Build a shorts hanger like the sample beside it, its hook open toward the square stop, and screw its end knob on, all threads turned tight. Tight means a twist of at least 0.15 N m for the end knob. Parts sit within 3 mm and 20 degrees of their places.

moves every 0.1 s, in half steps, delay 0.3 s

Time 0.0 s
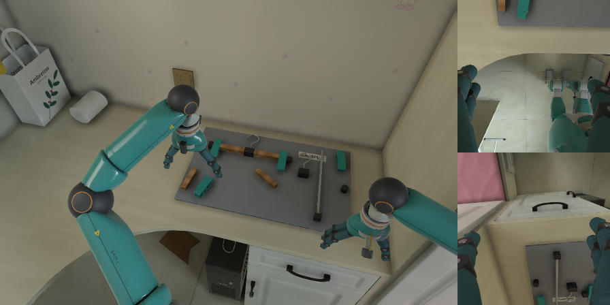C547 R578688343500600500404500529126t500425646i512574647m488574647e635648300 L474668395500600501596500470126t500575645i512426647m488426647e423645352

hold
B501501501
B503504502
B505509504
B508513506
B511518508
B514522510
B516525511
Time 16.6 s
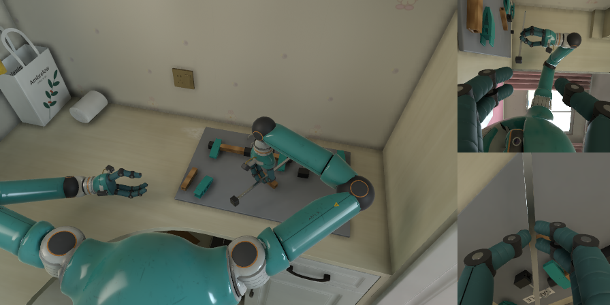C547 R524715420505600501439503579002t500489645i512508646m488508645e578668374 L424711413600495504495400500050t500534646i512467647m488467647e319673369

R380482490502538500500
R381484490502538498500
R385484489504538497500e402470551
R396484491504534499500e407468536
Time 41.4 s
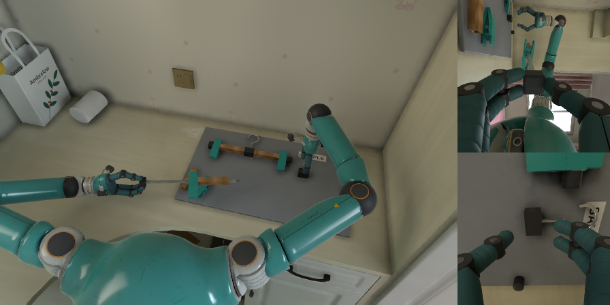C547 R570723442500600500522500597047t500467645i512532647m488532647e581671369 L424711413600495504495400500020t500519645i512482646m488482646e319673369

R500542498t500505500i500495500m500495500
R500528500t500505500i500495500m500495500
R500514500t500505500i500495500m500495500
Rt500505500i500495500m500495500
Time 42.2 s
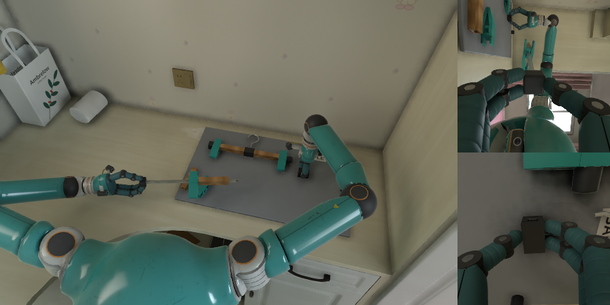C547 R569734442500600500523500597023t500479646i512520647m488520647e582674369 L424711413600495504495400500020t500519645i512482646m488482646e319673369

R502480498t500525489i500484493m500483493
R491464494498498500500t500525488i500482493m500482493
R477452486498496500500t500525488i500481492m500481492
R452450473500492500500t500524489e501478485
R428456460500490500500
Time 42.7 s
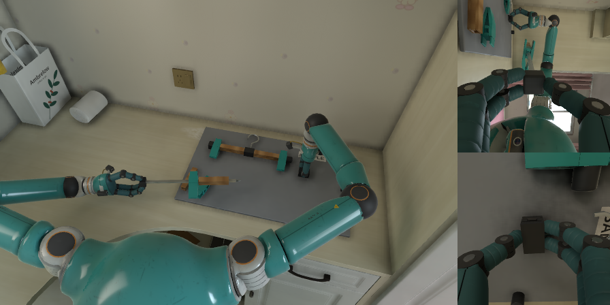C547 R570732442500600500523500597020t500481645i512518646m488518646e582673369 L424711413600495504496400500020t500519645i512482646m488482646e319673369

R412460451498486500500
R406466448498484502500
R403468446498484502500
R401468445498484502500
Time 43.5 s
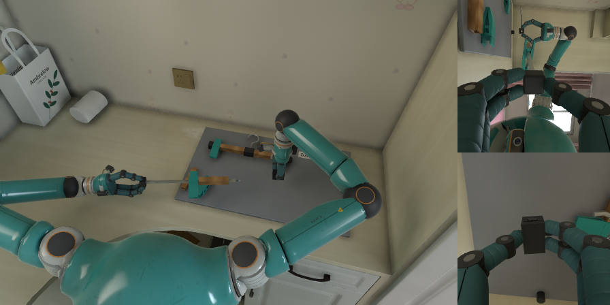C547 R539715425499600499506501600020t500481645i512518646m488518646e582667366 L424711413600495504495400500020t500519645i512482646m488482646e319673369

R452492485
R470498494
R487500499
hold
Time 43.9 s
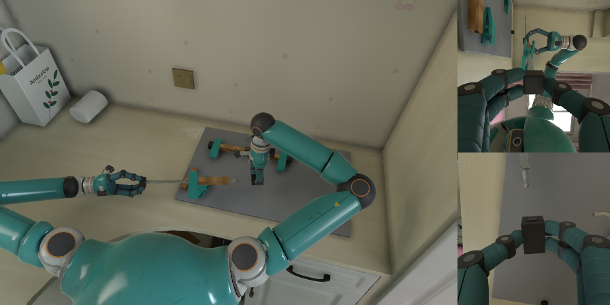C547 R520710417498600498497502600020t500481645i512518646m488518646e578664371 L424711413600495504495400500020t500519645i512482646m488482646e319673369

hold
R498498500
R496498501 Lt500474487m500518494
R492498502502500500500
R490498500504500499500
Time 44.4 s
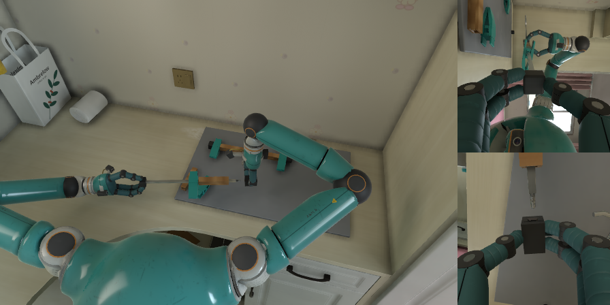C547 R517709416498600498497502600020t500481645i512518646m488518646e577664374 L424711413600495504495400500020t500519645i512482646m488482646e319673369

R485498499504500499500
R482498500
R478500501502500500500
R471500500
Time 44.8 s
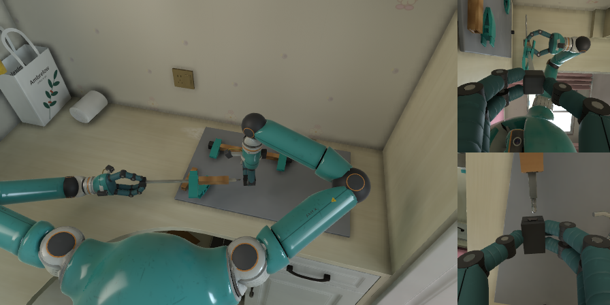C547 R515709416498600499497501600020t500481645i512518646m488518646e576664374 L424711413600495504495400500020t500519645i512482646m488482646e319673369

R461498498
R451498498
R438498496e463486540
R434498497e459484541
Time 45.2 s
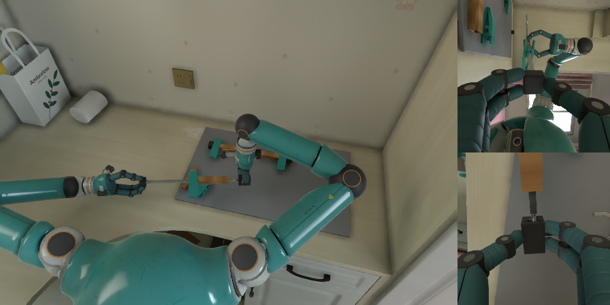C547 R510709416498600501497499600020t500481645i512518646m488518646e574663378 L424711413600495504496400500020t500519645i512482646m488482646e319673369

R444498497
R463500497
R484500499
hold
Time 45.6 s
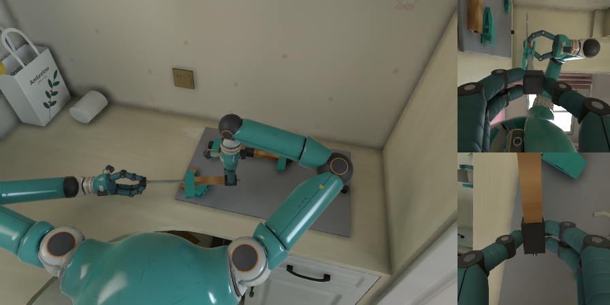C547 R498708416498600501497499600020t500481645i512518646m488518646e566660386 L424711413600495504495400499020t500519645i512482646m488482646e319673369

R500500500
hold
Rt500518493i500485495m500485495
R498500498t500506498i500495498m500495498
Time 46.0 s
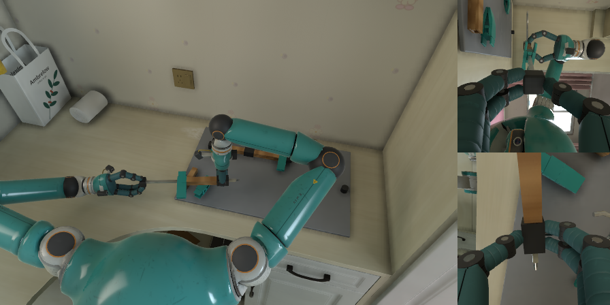C547 R493709416498600501497499600020t500481645i512518646m488518646e563660389 L424711413600495504495400500020t500519645i512482646m488482646e319673369

R496498499t500499500i500501500m500501500
Rt500498500i500502500m500502500
R498492500t500497500i500503500m500503500
R498472500t500496500i500504500m500504500
R498456500500498500500t500492500i500508500m500508500
R493460504500492500500
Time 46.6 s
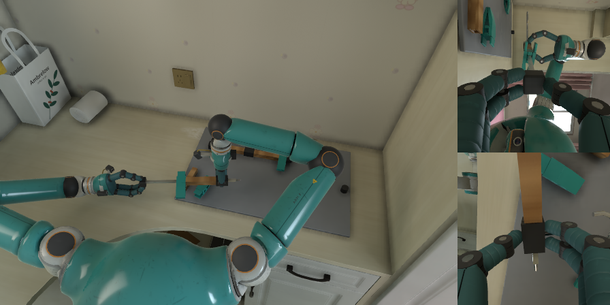C547 R492708415498600501497499600025t500479645i512520647m488520647e562660390 L424711413600495504495400500020t500519645i512482646m488482646e319673369

R485476507500484500500 Li500518494
R489490506
Le496510499
R500500500500498500500
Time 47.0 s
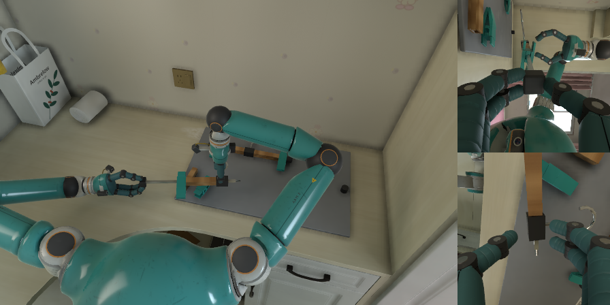C547 R491701416498600501493499600039t500471645i512527647m488528647e561657390 L424711413600496504496400500020t500519645i512482646m488482646e319673369

hold
Le496506499
hold
hold
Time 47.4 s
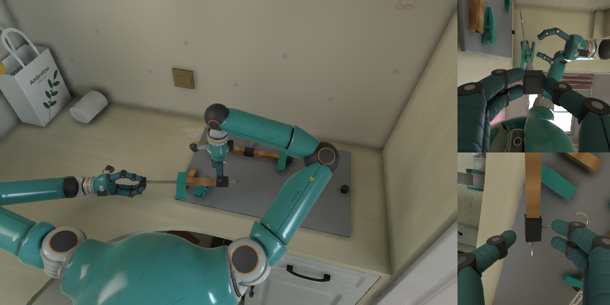C547 R490700417498600501489499599041t500470645i512529647m488529647e559657391 L424711413600496504496400500020t500519645i512482646m488482646e318674368

L500498500e496508499
L500500500500502498500e496512499
Le498508500
hold
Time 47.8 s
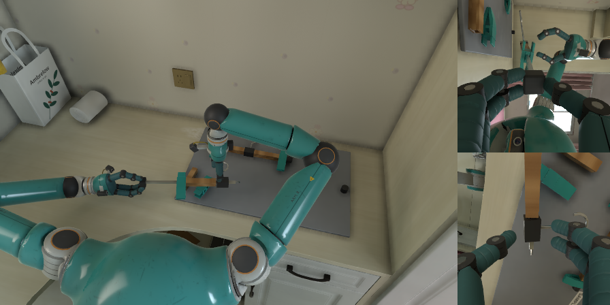C547 R490700417498600501489499599041t500470645i512529647m488529647e559657391 L424711413600495504495400500020t500519645i512482646m488482646e318675368

L502496500502500498500e495510497
L502498500e498512498
Le498512498
hold
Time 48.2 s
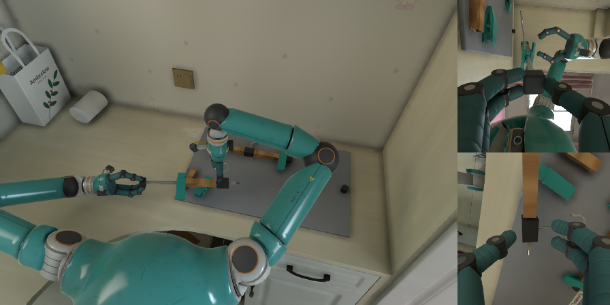C547 R490700417498600501489499599041t500470645i512529647m488529647e559657391 L424711413600496503496400500020t500519645i512482646m488482646e318676368

Le498510498
L502498500
Le495520495
hold
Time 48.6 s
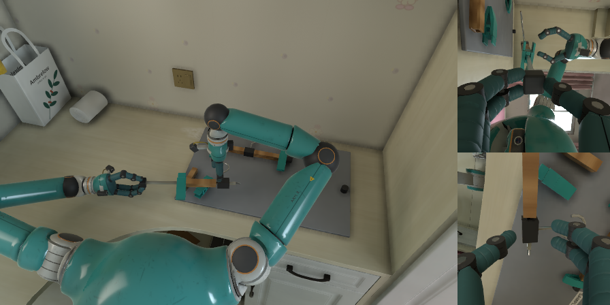C547 R490700417498600501489499599041t500470645i512529647m488529647e559657391 L424711413600496504496400500020t500519645i512482646m488482646e317677367

L500500498500500498500e494518493
Le494520493
Le494526493
L502500500e494534493
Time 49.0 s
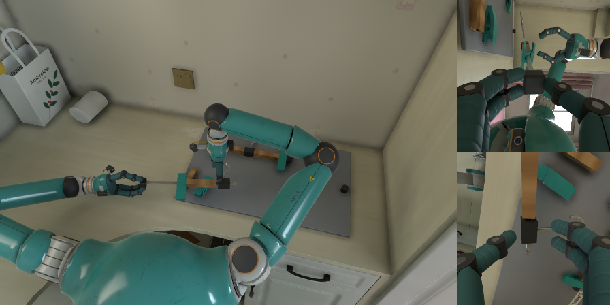C547 R490700417498600501489499599041t500470645i512529647m488529647e559657391 L424711413600496504496400500020t500519645i512482646m488482646e316680366

Le494534493
L500500500500502498500e494542491
R486496509500490500500 L500498498e493538487
R454490526500466498500 L500500492e494528489
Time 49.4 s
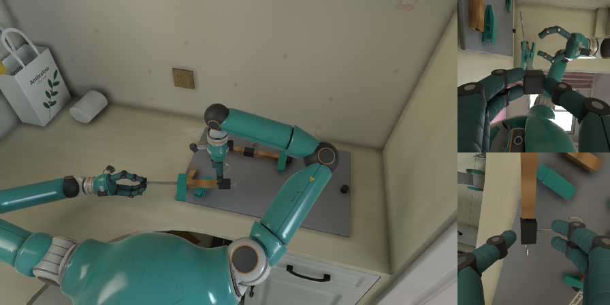C547 R490700417498600501489499599041t500470645i512529647m488529647e559657391 L424711413600496504496400500020t500519645i512482646m488482646e315684364

R427492542502444498500 L500498482
R416510548502434500500 L501500465
R419538545500430500500e423522551 L504500450
R432566538500430498500 L505498438e491494459
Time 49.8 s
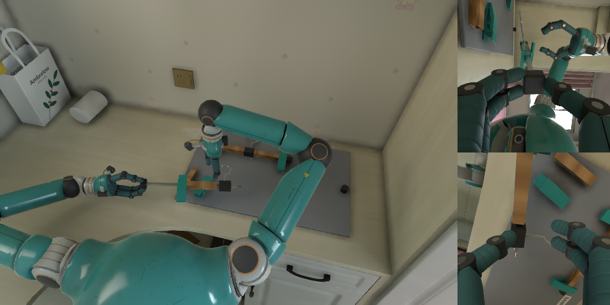C547 R484698420499600500473499596041t500470645i512529647m488529647e555657395 L424711412600496503496400500020t500519645i512482646m488482646e314690362

R443584532502430500500 L503498434e489516449
R450590527502434500500 L502498438e487520446
R460580523500444500500 L501496447e493516455
R473558516500462500500 L500498461e495508468
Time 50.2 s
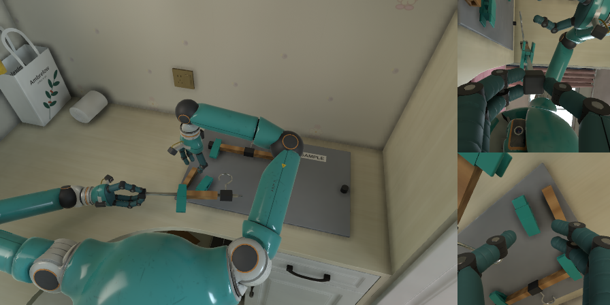C547 R468709430500600499429500570041t500470645i512529647m488529647e539661406 L425711401600496504496400500020t500519645i512482646m488482646e313686357

R486532509500478502500 L499498478e498508482
R495512503 Le498506492
L500498498
hold
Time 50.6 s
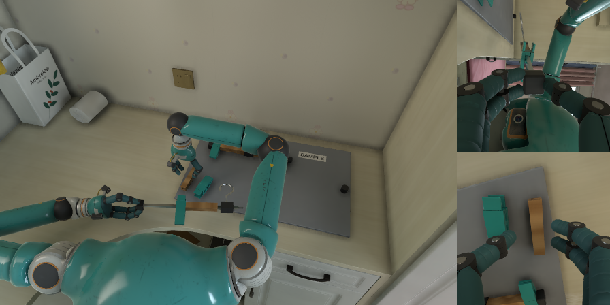C547 R460724434500600500409500541041t500470645i512529647m488529647e531671411 L425711392600496504496400500020t500519645i512482646m488482646e311689347

hold
hold
hold
hold
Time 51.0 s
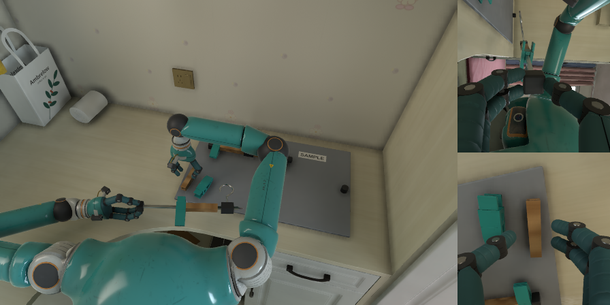C547 R460724434500600500408500539041t500470645i512529647m488529647e531672412 L425711391600496504496400500020t500519645i512482646m488482646e311689346

Lt500473486i500517494m500517494
hold
hold
hold
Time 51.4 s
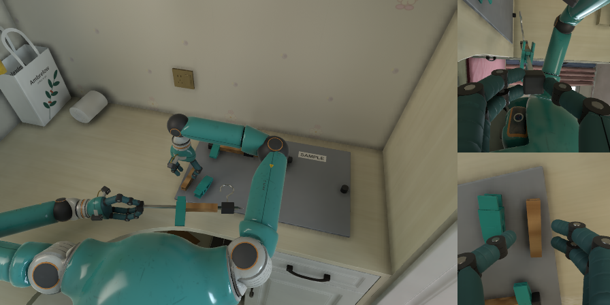C547 R460724434499600500408500539041t500470645i512529647m488529647e531672412 L425711391600496504496400500020t500519645i512482646m488482646e311689346

hold
hold
hold
R500510500t500503500i500496500m500495500
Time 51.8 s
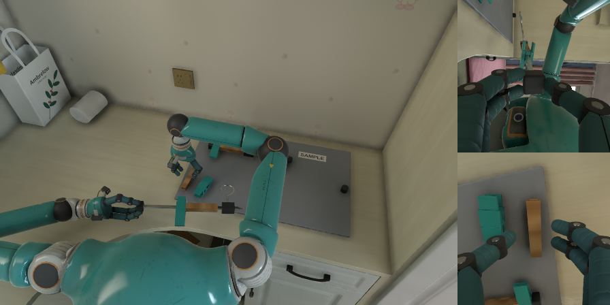C547 R460724434499600500408500539041t500470645i512529647m488529647e531672412 L425711391600496504496400500020t500519645i512482646m488482646e311689346

R500522500t500504500i500495500
R500540502t500504500i500495500m500494500
R498548502502498498500t500504500i500495500m500494500
R498544502t500504500i500495500m500494500
R498530500t500504500i500495500m500494500
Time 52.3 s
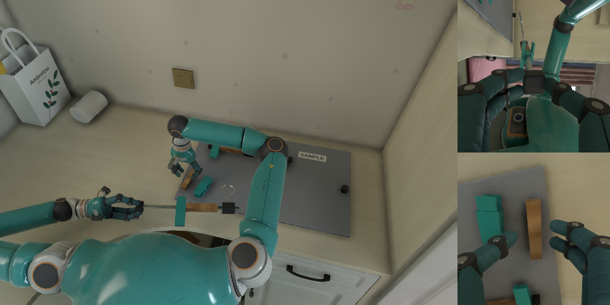C547 R460727434500600500408500539036t500472645i512526647m488526647e531673412 L425711391600496504496400500020t500519645i512482646m488482646e311689346

R500516500t500504501i500495500m500494500
Rt500504501i500495500m500494500
Rt500504500i500495500m500494500
Rt500506500i500495500m500494500
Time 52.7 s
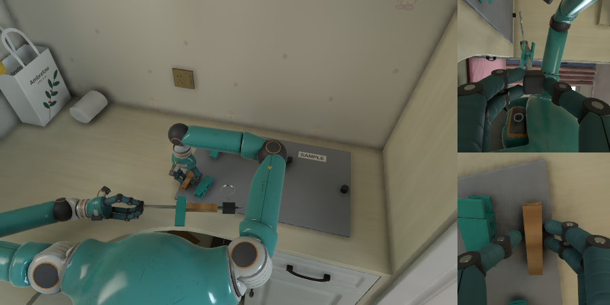C547 R460735435501600500408501538025t500477645i512520647m488519647e531678413 L425711391600496504496400500020t500519645i512482646m488482646e311689346

R500498500t500501499i500495500m500499499
R500488500t500505498i500497499m500495498
R504476499498500502500t500515494i500490496m500487495
R518462500498490502500t500524489i500484493m500481492
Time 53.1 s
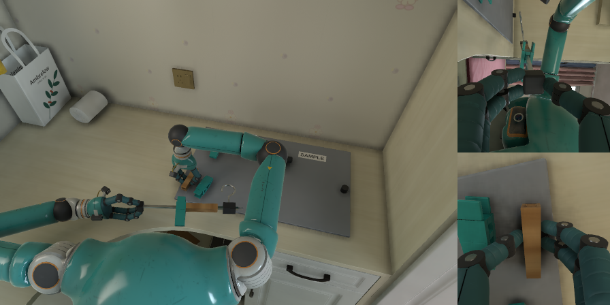C547 R460736435501600500408500538017t500481646i512515647m488514648e531678413 L425711391600496504496400500020t500519645i512482646m488482646e311689346

R541454500500476502500t500526487i500482491m500479490
R573462499500456502500i500481491e568482472
R604476501500438502500t500525488e590490461
R623484501500426502500
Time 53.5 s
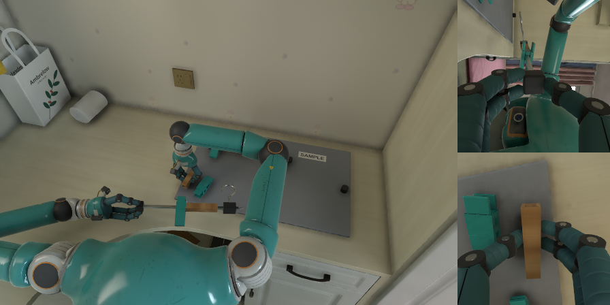C547 R462731435500600500407500536014t500482645i512514647m488513647e532676412 L425711391600496504496400500020t500519645i512482646m488482646e311689346

R627486502500422502500
R629488502500420502500
R629488500500418502500
R631488500502418502500e576494425
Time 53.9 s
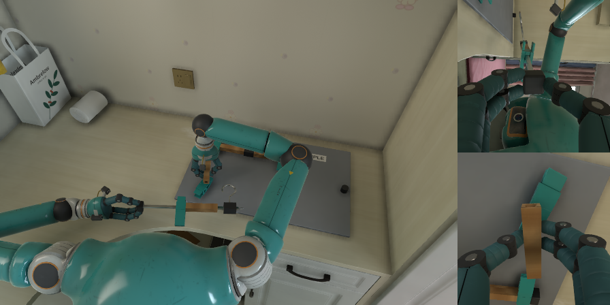C547 R482725435498600500400498495014t500483645i512514646m488513647e550674404 L425711391600496504496400500020t500519645i512482646m488482646e311689346

R627488500504420501500 L500498500
R622486495504420501500 L498498511
R609486486502420502500 L497500525
R575480460502420502500 L497498546
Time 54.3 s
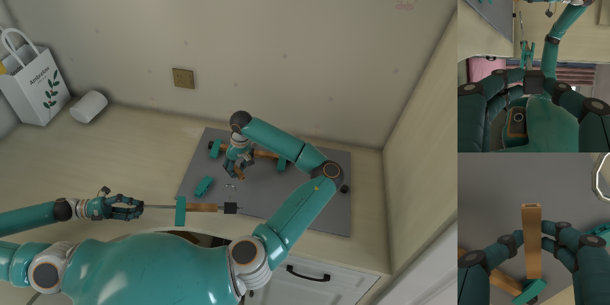C547 R510722434496600499420496440014t500483645i512514646m488513647e569675389 L425711391600496504496400500020t500519645i512482646m488482646e311689346

R535474433504424501500 L497498564
R500474429504438501500 L495498573e511502555
R477480439502456502500 L494498569e506530540
R471488459500472500500e502488489 L497498556e502544528
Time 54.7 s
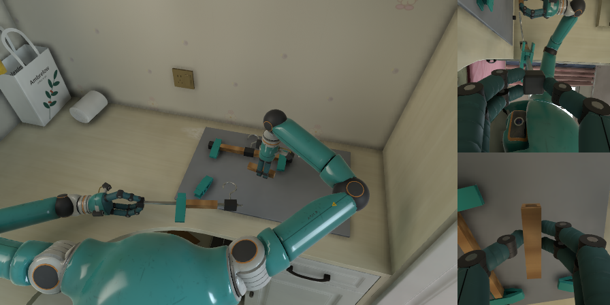C547 R532719430495600499467497406014t500483645i512514646m488513647e580674373 L425711396600496503496400500020t500519645i512482646m488482646e311688351

R474494481500488500500 L500498539e504538518
R483496495 L501498522i500516495m500517495
R494500499
R500502500498500500500
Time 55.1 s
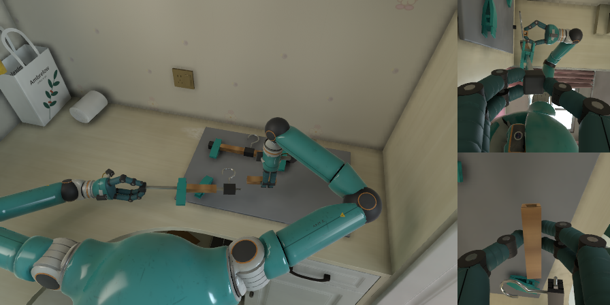C547 R529715417494600500502500400014t500483645i512514646m488513647e583671365 L424711410600496503496400500020t500519645i512482646m488482646e313691360

R500500500
hold
hold
L500498500
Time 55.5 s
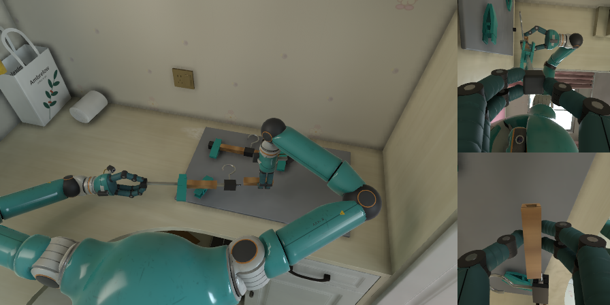C547 R527714417494600499503499400014t500483645i512514646m488513647e583670366 L424711413600496503496400500020t500519645i512482646m488482646e314693362

L498496500
hold
hold
hold
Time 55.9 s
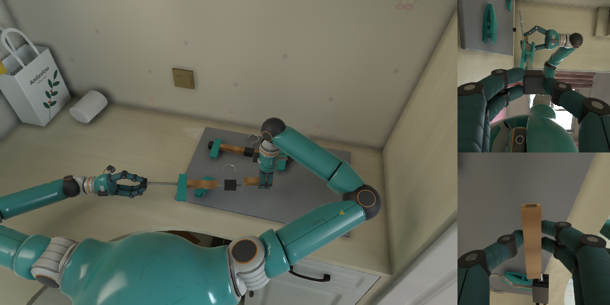C547 R527714417494600499503499400014t500483645i512514646m488513647e583670366 L424711413600496503496400500020t500519645i512482646m488482646e314693362

hold
hold
R500500498
R497500496498498500500
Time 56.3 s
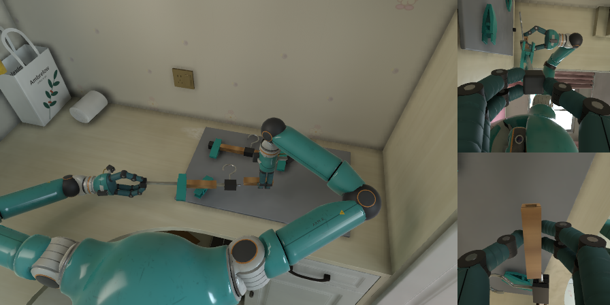C547 R527714417494600499503499400014t500483645i512514646m488513647e583670366 L424711413600496503496400500020t500519645i512482646m488482646e314693362

R494502493496498501500
R492502491496498501500
R486502491496498501500
R480500494496498501500
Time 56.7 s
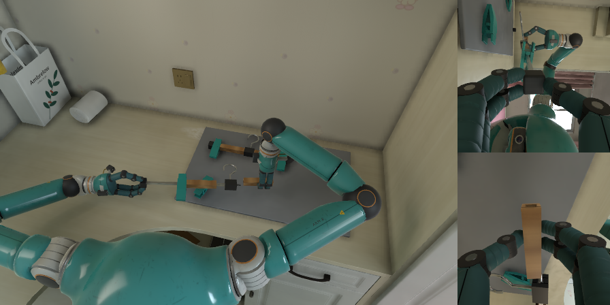C547 R527714416494600498504499400014t500483645i512514646m488513647e583670366 L424711413600496503496400500020t500519645i512482646m488482646e314693362

R474498495
R465496497
R449496498
R438496498
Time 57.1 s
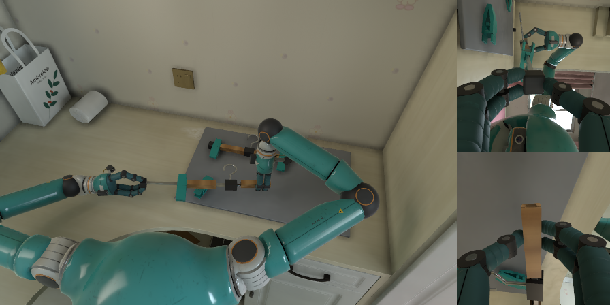C547 R524715415494600495505496400014t500483645i512514646m488513647e582671368 L424711413600496503496400500020t500519645i512482646m488482646e314693362

R418494497
R403492496 Lt500476489i500519493m500519493
R407494497t500514493i500488495m500488495
R418496497i500491497m500489496e447494558
